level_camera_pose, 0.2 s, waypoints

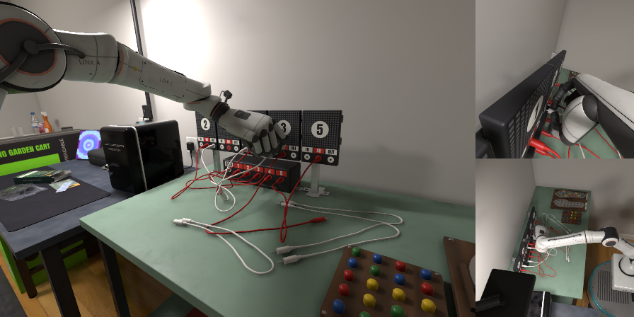R 93 199 683, 38 90 20, 78 -20 -59, 0, tips 23 54 154, 31 79 158, 9 64 89, -14 61 79, -31 60 72. Base. Camera 1097, -2 28 96, 100 6 0
R523550421538590520578480441000t500500500i500500500m500500500r500500500l500500500 B500500500

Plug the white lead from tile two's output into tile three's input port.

R523549422538590521579480442000t505521488i500478485r499500500l501500500
